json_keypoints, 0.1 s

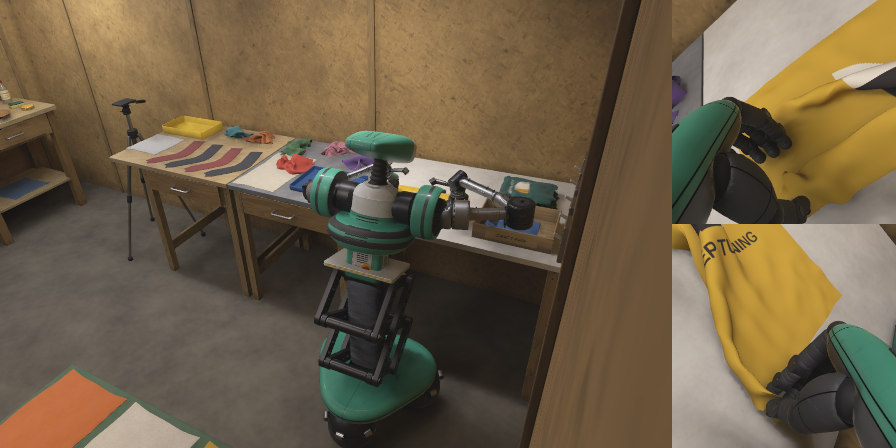R 449 -198 36, -14 -2 -99, 98 14 -14, 0, tips 14 36 126, 22 50 126, 1 51 127, -13 47 122, -27 49 109. L 525 114 34, -2 0 -100, -100 -6 2, 47, tips 15 -16 124, 21 -78 125, 4 -78 126, -12 -79 122, -28 -80 109. Base. Camera -1395 -652 1164, 74 42 -53, 46 -89 -5
{"right": {"points": [465.5, -196.4, 155.2, 439.2, -199.6, 37.7, 458.8, -196.8, 35.0], "thumb": [14.1, 35.9, 125.8], "index": [22.1, 50.2, 125.6], "middle": [1.1, 51.4, 126.8], "ring": [-12.5, 47.1, 121.6], "little": [-27.2, 49.1, 108.7]}, "left": {"points": [527.9, 113.7, 154.4, 492.0, 111.6, 35.1, 558.9, 115.9, 33.7], "thumb": [15.0, -15.7, 124.3], "index": [21.0, -77.7, 125.1], "middle": [3.9, -77.9, 125.5], "ring": [-12.1, -78.5, 121.7], "little": [-27.9, -80.5, 109.4]}, "base": [0.0, 0.0, 0.000]}

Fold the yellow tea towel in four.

{"right": {"points": [465.5, -196.2, 155.2, 439.1, -199.4, 37.8, 458.8, -196.7, 35.0], "thumb": [19.1, 73.3, 108.6], "index": [18.5, 30.3, 116.8], "middle": [4.7, 38.8, 120.0], "ring": [-12.4, 47.1, 121.4], "little": [-27.6, 49.5, 108.7]}, "left": {"points": [528.0, 113.7, 150.0, 492.0, 111.5, 30.7, 559.4, 115.9, 29.4], "thumb": [15.0, -15.3, 124.4], "index": [21.0, -77.2, 125.5], "middle": [3.9, -77.8, 125.5], "ring": [-12.2, -78.6, 121.7], "little": [-27.8, -80.5, 108.6]}, "base": [0.1, 0.2, 0.000]}
